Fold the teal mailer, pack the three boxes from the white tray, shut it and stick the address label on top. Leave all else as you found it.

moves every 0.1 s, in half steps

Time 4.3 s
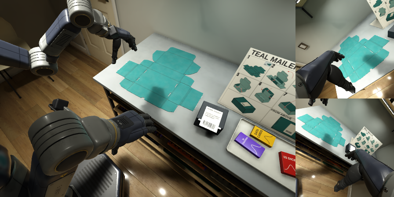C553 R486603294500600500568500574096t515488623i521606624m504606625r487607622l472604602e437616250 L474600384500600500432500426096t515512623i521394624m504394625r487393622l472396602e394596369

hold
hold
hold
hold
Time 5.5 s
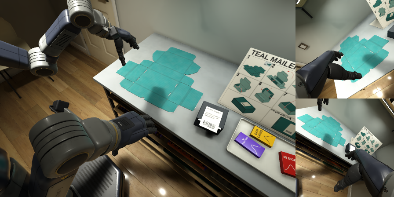C553 R486603294500600500567500574096t515488623i521606624m504606625r487607622l472604602e437616250 L474600383500600500433500426084t562478620i523379617m504378623r487385619l471395602e394596368

Lt515412454i504475479m500468484r496473484l491487489
Lt485434462i503485486m500480486r497481487l490484486
Lm500490491r498488490l494489489
Lt488490496i501499499m501497496
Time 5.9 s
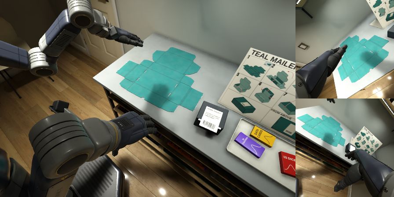C553 R486603294500600500567500574096t515488623i521606624m504606625r487607622l472604602e437616250 L474600383500600500433500426029t561399576i527359601m504350606r483360603l462381591e394596368

Lt495502505i501504504m500518512r500507505l499499499
Lt492510512i502513512m501575517r502550520l502522512
Lt485516515i503519515m501605481r506594498l510564507
Lt476518512i502524515m501583445r507590452l516579475
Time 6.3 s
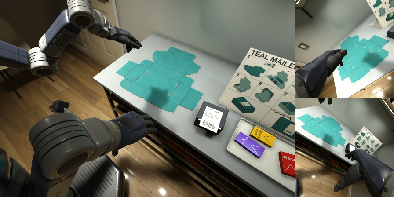C553 R486603294500600500567500574096t515488623i521606624m504606625r487607622l472604602e437616250 L474600383500600500433500426000t548411591i529375614m505445609r488435615l469428604e394596368

Lt483512506m501536447r504552442l512554453
Lt490507502i499511505l507517458
Lt497503500m500500493l503500482
Lt499503502m500499495r500499494l501499495
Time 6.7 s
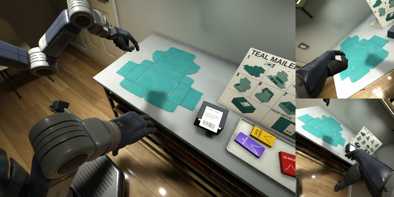C553 R486603294500600500567500574096t515488623i521606624m504606625r487607622l472604602e437616250 L474600383500600500433500426000t533420594i529389621m506461568r490464563l478463557e394596368

Rt505503501i500503499 Lt500502501r500498495l501500498
Rt534524502i501513494m500508499r500503499
Rt557554489i503522488m500522494r499512496l498504497 Lt500501499
Rt553580469i505532477m500535486r497525488l494507495
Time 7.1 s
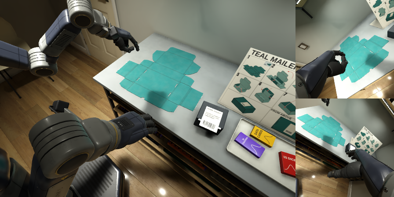C553 R486603294500600500567500574092t549510624i522617619m504616624r487611620l472605602e437616250 L474600383500600500432500426000t533422595i529390622m506460564r490462559l478463555e394596368

Rt515588454i504524481m500532484r496528484l491513489
Rt485566461m501521486r497519486l490516486
Ri501504495m501512489r498510491l494511489
Rt488510495i501500500m500505495
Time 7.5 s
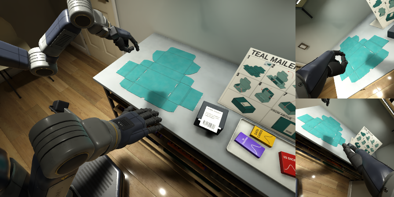C553 R486603294500600500567500574030t560601576i526641600m505651605r483639603l462619591e437616250 L474600383500600500432500426000t533422594i529390622m506460564r490462559l478463555e394596368

Rt496497506i501492507m500483512r500492506l499501499
Rt492489513i502481515m500425520r502452520l502478512
Rt484484516i502477517m501394484r506408498l510436507
Rt478481514i502483511m501414448r507411452l516421475
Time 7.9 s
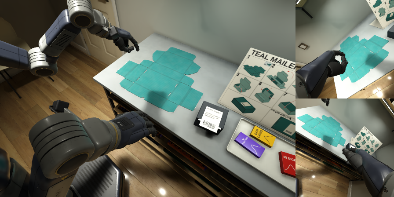C553 R486603294500600500567500574000t547588591i529621616m505557610r488566615l469572604e437616250 L474600383500600500432500426000t533422594i529390622m506460564r490462559l478463555e394596368

Rt482489506i501491505m501462446r504449438l512446453
Rt490496499i500492504l507483458
Rt497498499l503500482
Rt500497500m500501494r500500497l501501495
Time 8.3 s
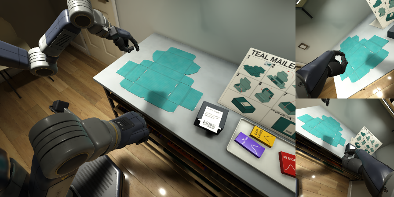C553 R486603294500600500567500574000t534581593i529611621m505539568r490538560l478537556e437616250 L474600383500600500432500426000t533422594i529390622m506460564r490462559l478463555e394596368

Rt500497502l501500498 L498500502
Rt499498501i500499500r500500499 L501502512500506502500
L505508531500516504500e494490522
L508516551497524506500e487486535
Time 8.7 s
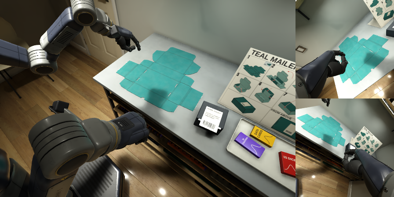C553 R486603294500600500567500574000t533578595i529609622m506540564r490537559l478537555e437616250 L475601388497600500427498432000t533422594i529390622m506460564r490462559l478463555e393595370

L505522575495532506500e478482544
L502522597496536502500e469476554
L494518616496536496500e461472559
L482514633499534488500e452470562
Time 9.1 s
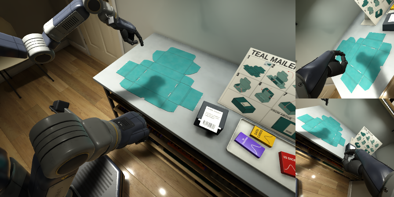C553 R486603294500600500567500574000t533578595i529610622m506540564r490537559l478537555e436616250 L475606410496600498412496453000t533422594i529390622m506460564r490462559l478463555e387590382

L469506646502526482500e445470559
L455498651504518478500e441470553
L445492648508510477500e442472545
L440490635512502477500e447476535
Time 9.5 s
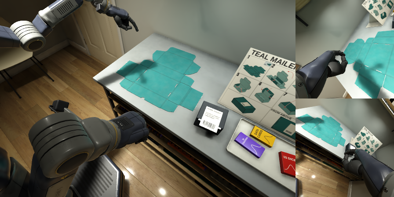C553 R486603294500600500567500574000t533578595i529610622m506540564r490537559l478537555e437616250 L466606443511599502407511464000t533422594i529390622m506460564r490462559l478463555e375583393

L442488609512498481500e456480526
L455488576509498487500e468486517
L474494540507498493500e483494509
L491496513
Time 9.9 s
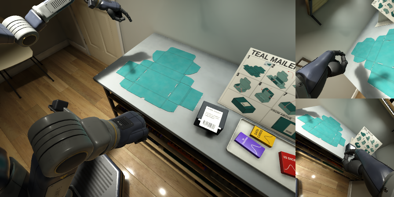C553 R486603294500600500567500574000t533578595i529610622m506540564r490537559l478537555e437616249 L459604457519598507409521464000t533422594i529390622m506460564r490462559l478463555e368580398

hold
hold
hold
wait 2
L498498496
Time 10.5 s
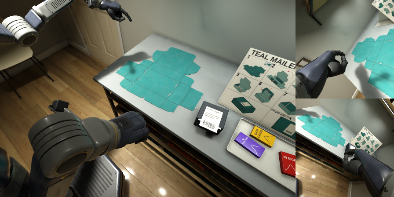C553 R486603294500600500567500574000t533578595i529610622m506540564r490537559l478537555e437616250 L459604457519598508409521464000t533422594i529390622m506460564r490462559l478463555e368580398

hold
L496498496
hold
hold
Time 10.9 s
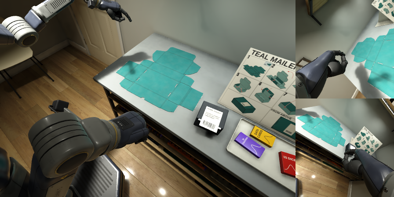C553 R486603294500600500567500574000t533578595i529610622m506540564r490537559l478537555e437616250 L458604457519598508409521464000t533422594i529390622m506460564r490462559l478463555e367580397

R531500537504498496500
R562502574507496495500
R573504589508494495500
R574502591509494493500
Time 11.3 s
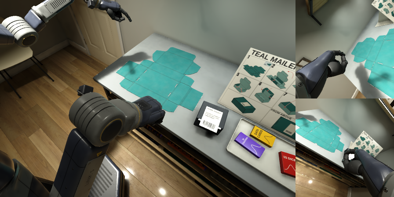C553 R499604309503600504565495576000t533578595i529610622m506540564r490537559l478537555e451612244 L459604457519598508409521464000t533422594i529390622m506460564r490462559l478463555e367580397

R574502591511496493500e586470502
R573500589511496493500e577468511
R571500589511496491500e568470522
R570502591511494491500
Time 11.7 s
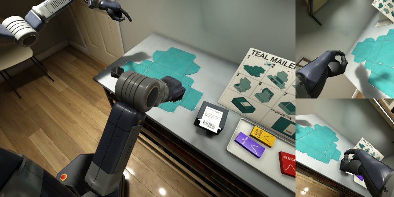C553 R513604327507599509562488577000t533578595i529610622m506540564r490537559l478537555e469605246 L459604457519598508409521464000t533422594i529390622m506460564r490462559l478463555e367580397

R573502589511494493500
R573502589511496493500
R573502589511496491500
R573500589511494491500e550460549
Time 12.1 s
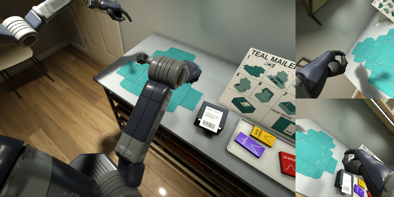C553 R531605350511598517558480579000t533578595i529610622m506540564r490537559l478537555e481598255 L459604457519598508409521464000t533422594i529390622m506460564r490462559l478463555e367580397

R573500589511494493500e548456552
R573500589511496493500e541456562
R573502589511496491500e536454567
R573502589511496491500
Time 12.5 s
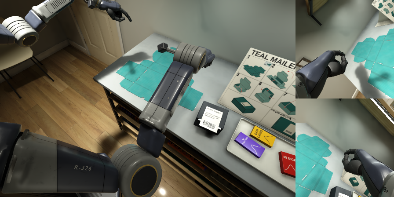C553 R548606370515596524553472580000t533578595i529610622m506540564r490537559l478537555e491588268 L459604457519598508409521464000t533422594i529390622m506460564r490462559l478463555e367580397

R573502589511496491500
R567500582509496493500
R540498550507498495500
R513496515
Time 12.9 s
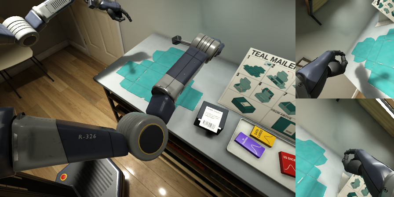C553 R560606385518594529550466580000t533578595i529610622m506540564r490537559l478537555e495578284 L459604457519598508409521464000t533422594i529390622m506460564r490462559l478463555e367581397

hold
hold
hold
hold
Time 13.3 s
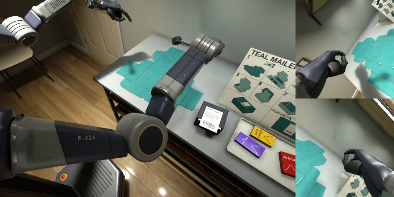C553 R560606384518594529550465579000t533578595i529610622m506540564r490537559l478537555e495578284 L458604457519598508409521464000t533422594i529390622m506460564r490462559l478463555e367581397

R496502500
hold
hold
hold
R498500496 L498500498
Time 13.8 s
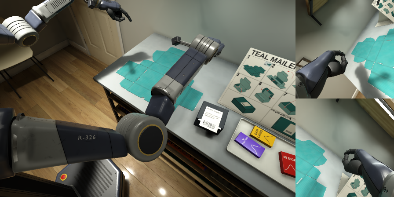C553 R559606384518594529550466579000t533578595i529610622m506540564r490537559l478537555e494578284 L459604457519598508409521464000t533422594i529390622m506460564r490462559l478463555e367581397

R498506498e502502504 L498508498e506506501
R498516498e502512504 L498518498e504516500
R498524498e501524506 L498526498e504524502
R498534498e499532506 L498532498e504532502
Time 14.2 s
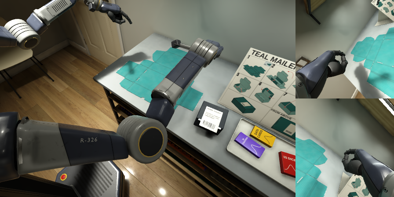C553 R560610384518594529550466579000t533578595i529610622m506540564r490537559l478537555e495582284 L459608457519598508409521464000t533422594i529390622m506460564r490462558l478463555e367584397

R496542498e499538506 L498540498e506538501
R496548498e497540506 L498548498e506542499
R498546498e497540506 L498546498e504540498
R498540498e499536506 L498540498e504538500
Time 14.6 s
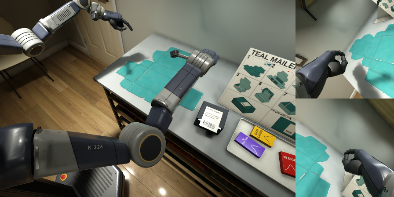C553 R560620384518594529550466579000t533578595i529610622m506540564r490537559l478537555e494591284 L459618457519598508409521464000t533422594i529390622m506460564r490462559l478463555e367594397

R496536498e499536506 L498538498e504536500
R498532498e499534506 L498536498e504534502
R498532498e501534506 L498534498e504534502
R498536500e501536506 L498536498e506536503
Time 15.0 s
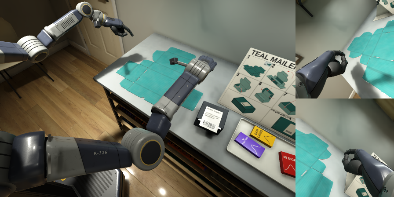C553 R560629384518594529550466579000t533578595i529610622m506540564r490537559l478537555e494599284 L458627457519598508409521464000t533422594i529390622m506460564r490462559l478463555e367602397

R496540498e499538506 L498540498e506540501
R496538498e499538506 L498538498e506538501
R498536498e499536506 L498536498e504536502
R498538498e499536506 L498538498e504536502
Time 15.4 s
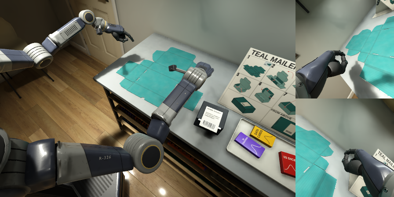C553 R559636384518594529550466579000t533578595i529610622m506540564r490537559l478537555e494608284 L458635457519598508409521464000t533422594i529390622m506460564r490462558l478463555e367611397

R498538498e499536506 L498538498e504536500
R498536498e499534506 L498536498e504536500
R496534498e501534506 L500534498e504534500
R496534498e502534504 L500534498e504534502
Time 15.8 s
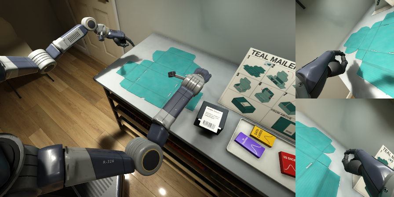C553 R559646384518594529550466579000t533578595i529610622m506540564r490537559l478537555e494617284 L459644457519598508409521464000t533422594i529390622m506460564r490462558l478463555e367619397

R498538498e501536506 L498536498e504536500
R498538498e499536506 L496538498e504538500
R498534500e499534506 L498536498e504536500
R498536498e499536506 L498536498e504536500
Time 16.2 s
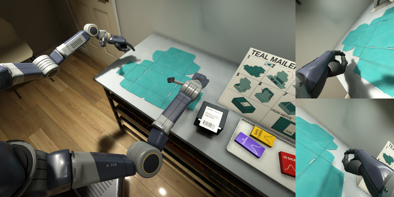C553 R560655384518594529550466579000t533578595i529610622m506540564r490537559l478537555e494625284 L458653457519598508409521464000t533422594i529390622m506460564r490462559l478463555e367628397

R498536498e499536506 L498536498e504536502
R498538498e500536504 L498538498e504536500
R498534498e502534504 L498534498e504534500
R498534498e500534504 L500534498e504534500
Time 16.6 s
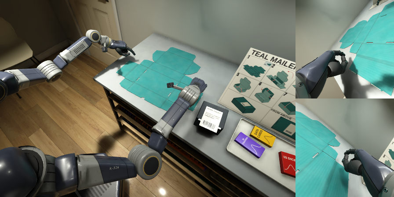C553 R560663384518594529550466579000t533578595i529610622m506540564r490537559l478537555e494633284 L458661457519598508409521464000t533422594i529390622m506460564r490462559l478463555e367636397

R496532498e501534506 L500534498e504534502
R496528500e502534504 L498530498e504534502
R498520498e504526504 L498520500e504528504
R498510498e502514504 L498508500e504514502
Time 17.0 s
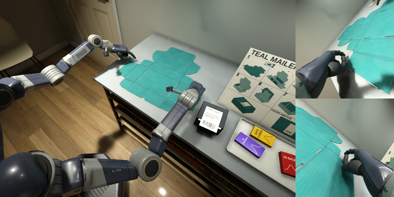C553 R559669384518594529550466579000t533578595i529610622m506540564r490537559l478537555e495641284 L459668457519598508409521464000t533422594i529390622m506460564r490462559l478463555e367644397

hold
hold
R498500498
hold
hold
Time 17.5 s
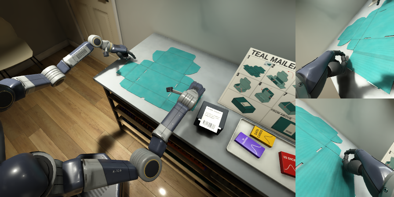C553 R560670384518594529550466579000t533578595i529610622m506540564r490537559l478537555e495641284 L459668457519598508409521464000t533422594i529390622m506460564r490462558l478463555e367644397

R500510498 L500510496
R500522496 L500522496
R500528496 L500526496
R498524496498498500500 L498524496
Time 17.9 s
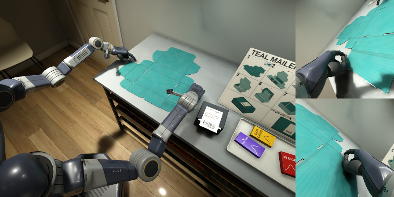C553 R560674384518594529550466579000t533578595i529610622m506540564r490537559l478537555e494643284 L459672457519598508409521464000t533422594i529390622m506460564r490462559l478463555e367646396

R487512487498494500500 L485516489
R470504473496490502500 L468506479
R454502456494486503500 L451504468
R441500445492480503500t500499500 L435502458i501503501
